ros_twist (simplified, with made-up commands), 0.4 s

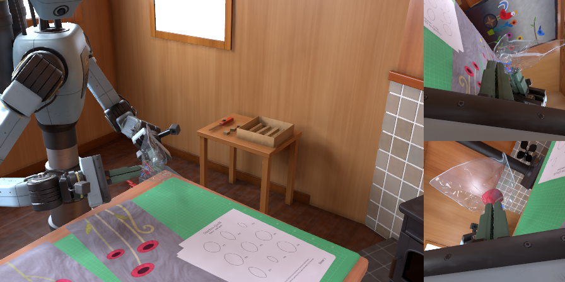R 257 -417 149, 96 27 5, 20 -56 -80, 2. L 312 -337 127, 15 -99 2, -62 -8 78, 2. Camera 311 -1371 661, 13 90 -42, 99 -13 1

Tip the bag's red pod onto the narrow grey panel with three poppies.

right_twist: {linear: {x: -0.056, y: -0.006, z: -0.026}, angular: {x: -1.20, y: -0.42, z: 0.51}}
right_gripper: {position: 0.000}
left_twist: {linear: {x: -0.089, y: -0.040, z: -0.054}, angular: {x: 0.23, y: -1.32, z: -0.32}}
left_gripper: {position: 0.002}
